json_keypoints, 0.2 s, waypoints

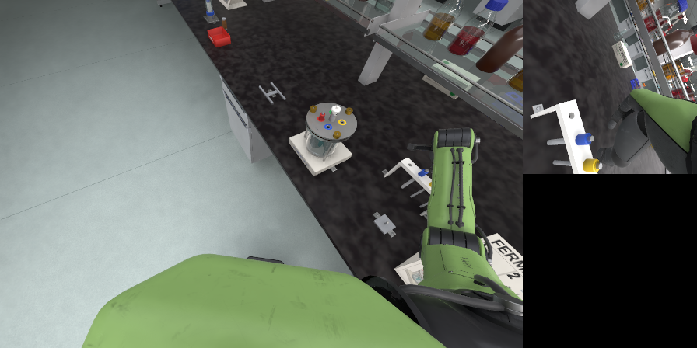R 555 -549 1009, -20 -39 -90, 89 -45 0, 22, tips 15 21 124, 15 72 125, 6 44 74, -10 40 66. Base. Camera 115 8 1589, 48 6 -87, 13 -99 0
{"arm": {"points": [578.6, -502.0, 1117.3, 536.0, -539.2, 1009.4, 573.3, -558.3, 1009.4], "thumb": [14.6, 21.2, 124.3], "index": [15.2, 72.3, 125.1], "middle": [6.1, 43.8, 74.3], "ring": [-10.0, 40.0, 66.2]}, "base": [0.0, 0.0, 0.000]}

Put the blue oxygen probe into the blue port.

{"arm": {"points": [576.1, -501.0, 1072.4, 535.4, -540.4, 964.5, 573.9, -557.1, 964.3], "thumb": [14.8, 21.0, 124.3], "index": [14.9, 72.2, 124.9], "middle": [6.7, 43.8, 73.2], "ring": [-10.0, 39.8, 65.7]}, "base": [0.0, 0.0, -0.001]}
